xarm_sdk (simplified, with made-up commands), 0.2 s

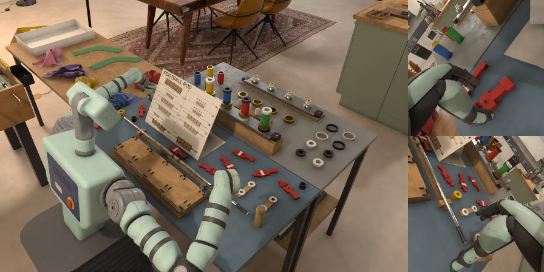R 378 -399 157, 0 0 -100, 91 42 0, 81, tips 13 -10 103, 18 89 104, 3 90 105. L 683 458 26, 0 0 -100, -98 20 0, 50, tips 13 -9 104, 18 -72 106, 4 -71 105. Base. Camera -235 -907 1089, 53 56 -64, 73 -69 0
right.set_servo_cartesian([377.8, -398.8, 157.4, 180.0, 0.0, 114.9])
right.set_gripper_position(850)
right.move_thumb(12.7, -10.4, 103.3)
right.move_index(17.8, 89.0, 104.3)
right.move_middle(3.4, 89.7, 105.3)
left.set_servo_cartesian([682.7, 458.3, 26.1, 179.9, -0.1, -101.3])
left.set_gripper_position(523)
left.move_thumb(13.0, -9.1, 104.3)
left.move_index(17.7, -71.5, 105.5)
left.move_middle(3.5, -71.0, 105.1)
base.move(0.0, 0.0, 0.0)

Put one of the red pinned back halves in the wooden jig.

right.set_servo_cartesian([377.9, -398.9, 157.3, 180.0, 0.0, 114.9])
right.move_thumb(12.6, -10.3, 103.3)
right.move_middle(3.4, 89.6, 105.3)
left.set_servo_cartesian([684.4, 457.6, 8.5, 179.6, 0.1, -101.6])
left.set_gripper_position(442)
left.move_thumb(13.0, -13.5, 104.3)
left.move_index(17.7, -67.1, 105.5)
left.move_middle(3.5, -66.2, 105.1)
base.move(0.0, -0.1, 0.0)
